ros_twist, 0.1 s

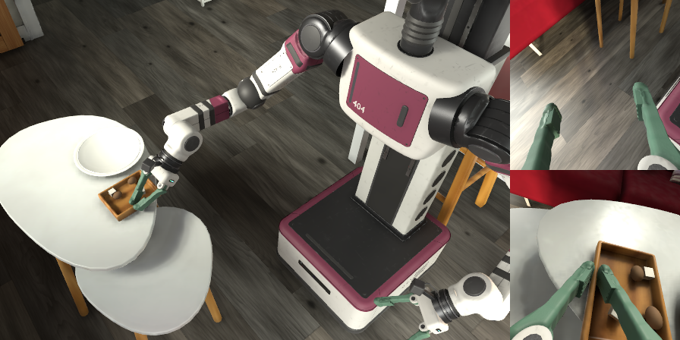R 566 -330 494, 80 4 -59, 5 -100 1, 5. L 283 270 428, 65 -43 -63, -58 -81 -5, 100. Camera 758 378 1392, -42 -51 -75, -78 63 1

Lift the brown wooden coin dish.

right_twist: {linear: {x: 0.000, y: 0.000, z: 0.000}, angular: {x: 0.00, y: 0.00, z: 0.00}}
right_gripper: {position: 0.000}
left_twist: {linear: {x: 0.000, y: 0.000, z: 0.000}, angular: {x: 0.00, y: 0.00, z: 0.00}}
left_gripper: {position: 0.100}
